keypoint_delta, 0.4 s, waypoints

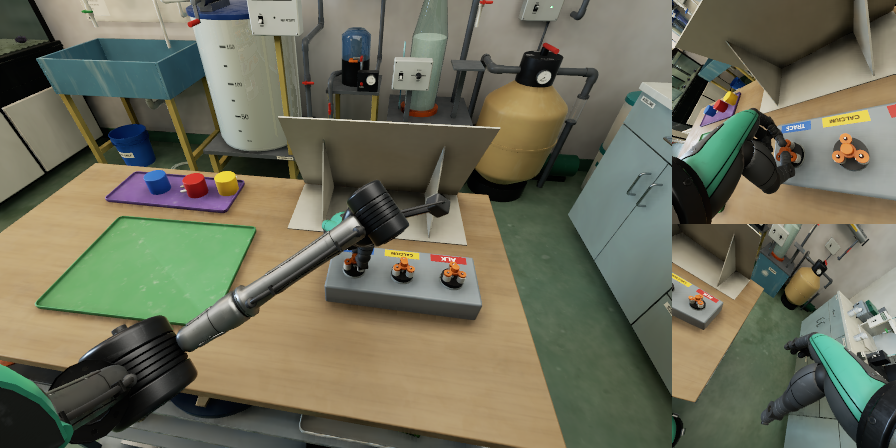R 413 274 163, 0 100 -1, 29 1 96, 96, tips 15 -12 123, 21 106 124, 4 106 125, -13 107 122, -28 104 102. L 29 449 408, -1 100 0, 29 0 -96, 2, tips 18 -34 107, 18 -57 109, 7 -45 63, -10 -42 56, -22 -42 51. Base. Head 17 39. Camera 531, -1 67 75, 100 1 0

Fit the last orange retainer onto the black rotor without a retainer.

R500500500t500500500 L500498500501500496499500505t500502500i500499500m500500501r500500500l501500500 B500500500
